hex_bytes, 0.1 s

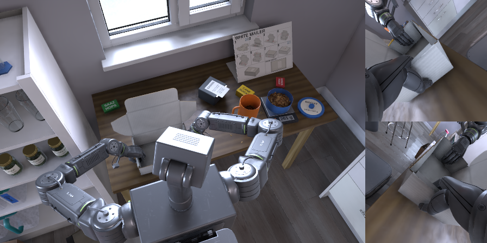R -9 1231 705, 11 99 4, -96 12 -25, 15, tips 13 27 104, 17 54 104, 4 55 105, -10 55 102, -23 54 92. L -256 1236 635, -1 100 1, -96 0 -28, 5, tips 13 -32 102, 17 -50 104, 3 -50 104, -11 -51 101, -23 -52 92. Base. Camera 1261, -3 82 57, 100 3 0

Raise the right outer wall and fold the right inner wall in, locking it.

8037FA802800800800FF880D8547CD8007CC7EC8007E67F38007F27FA800800800800800800800800800FFF800800800800800800800800800800800800800800800800800800
